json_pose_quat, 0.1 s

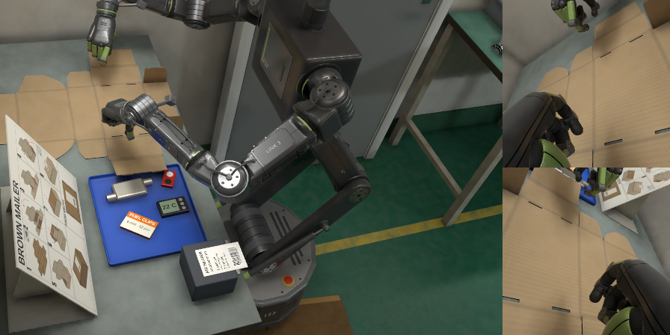R 477 -394 873, 3 8 -100, 39 92 9, 26, tips 16 18 106, 16 75 108, 6 44 74, -10 40 66, -22 39 60. L 493 -94 875, 2 -9 -100, -29 95 -9, 25, tips 17 -19 106, 16 -75 107, 6 -43 74, -10 -40 66, -21 -39 60. Base. Camera 776 1087 2112, -36 -58 -73, -92 34 19
{"right": {"position": [0.477, -0.394, 0.873], "rotation": [0.006, 0.201, 0.979, 0.044], "gripper": 0.026, "thumb": [0.016, 0.018, 0.106], "index": [0.016, 0.075, 0.108], "middle": [0.006, 0.044, 0.074], "ring": [-0.010, 0.040, 0.066], "little": [-0.022, 0.039, 0.060]}, "left": {"position": [0.493, -0.094, 0.875], "rotation": [0.006, -0.147, 0.988, -0.047], "gripper": 0.025, "thumb": [0.017, -0.019, 0.106], "index": [0.016, -0.075, 0.107], "middle": [0.006, -0.043, 0.074], "ring": [-0.010, -0.040, 0.066], "little": [-0.021, -0.039, 0.060]}, "base": [0.000, 0.000, 0.000]}

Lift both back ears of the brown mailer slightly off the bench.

{"right": {"position": [0.517, -0.415, 0.858], "rotation": [0.010, 0.197, 0.979, 0.042], "gripper": 0.027, "ring": [-0.010, 0.041, 0.066], "little": [-0.021, 0.039, 0.060]}, "left": {"position": [0.536, -0.078, 0.862], "rotation": [0.007, -0.147, 0.988, -0.048], "gripper": 0.026, "middle": [0.006, -0.043, 0.075], "little": [-0.021, -0.039, 0.059]}}
